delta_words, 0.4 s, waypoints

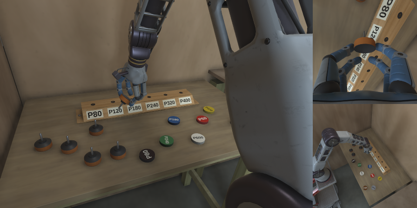R -80 363 671, -18 97 18, -70 -25 67, 45, tips 18 -30 147, 18 31 147, -18 16 144, -18 -16 144. Camera 465, 3 50 86, 100 -6 0

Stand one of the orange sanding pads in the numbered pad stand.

R left 71 up 6 away 22 tipaway 17 ccw 17 tipright 11 close 14t500503499i500495499m500508502r500491502
